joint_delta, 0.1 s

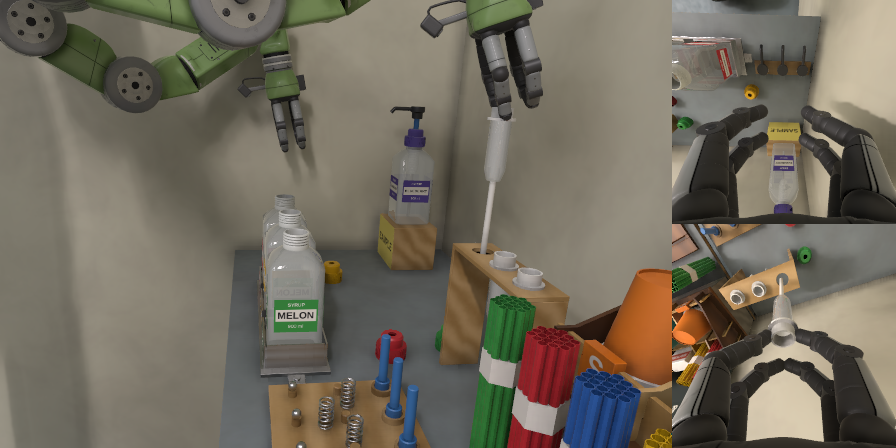R joints -3 41 27 56 120 135 63, 714 -199 1140, 32 -14 -94, 40 91 0, 21, tips 18 -19 146, 18 18 146, -18 7 143, -18 -6 142. L joints 17 -4 51 76 125 148 9, 527 314 1025, 21 -2 -98, 11 99 0, 36, tips 18 26 147, 18 -26 146, -18 -26 146, -18 26 146. Torso joints 802. Base. Camera 314 -778 1156, 27 92 -27, 96 -27 5

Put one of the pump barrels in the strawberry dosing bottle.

R492503546483458560441485t500513495i500480492m500494497r500507497 L500499500500500500500501t500500500i500499500m500500500r500500500 B500500500
